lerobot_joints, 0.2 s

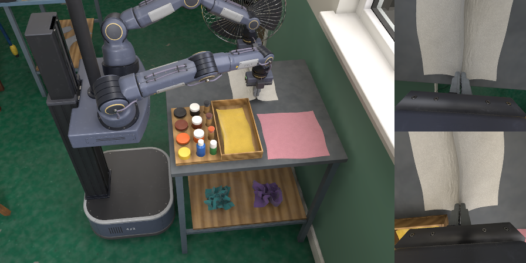R joints -12 85 18 33 -35 70 -61, 654 18 39, 0 8 -100, 100 -1 0, 2. L joints 0 70 -17 48 1 61 -96, 656 235 37, 1 -8 -100, -100 1 -1, 2. Torso joints 551. Base. Camera 274 -1202 1238, 6 65 -76, 99 -10 -1
{"right_j1.pos": -11.7, "right_j2.pos": 84.6, "right_j3.pos": 17.9, "right_j4.pos": 32.9, "right_j5.pos": -35.2, "right_j6.pos": 70.4, "right_j7.pos": -61.2, "right_grip.pos": 2, "left_j1.pos": -0.5, "left_j2.pos": 69.9, "left_j3.pos": -16.9, "left_j4.pos": 47.8, "left_j5.pos": 0.7, "left_j6.pos": 61.1, "left_j7.pos": -96.0, "left_grip.pos": 2, "t1.pos": 551.2, "forward.pos": 0.0, "left.pos": 0.0, "turn_left.pos": 0.0}

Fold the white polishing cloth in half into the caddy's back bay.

{"right_j1.pos": -12.5, "right_j2.pos": 81.6, "right_j3.pos": 18.1, "right_j4.pos": 33.6, "right_j5.pos": -34.6, "right_j6.pos": 73.0, "right_j7.pos": -61.0, "right_grip.pos": 3, "left_j1.pos": -1.3, "left_j2.pos": 67.3, "left_j3.pos": -16.9, "left_j4.pos": 47.3, "left_j5.pos": 0.3, "left_j6.pos": 65.0, "left_j7.pos": -95.6, "left_grip.pos": 3, "t1.pos": 551.4, "forward.pos": 0.0, "left.pos": 0.0, "turn_left.pos": 0.0}
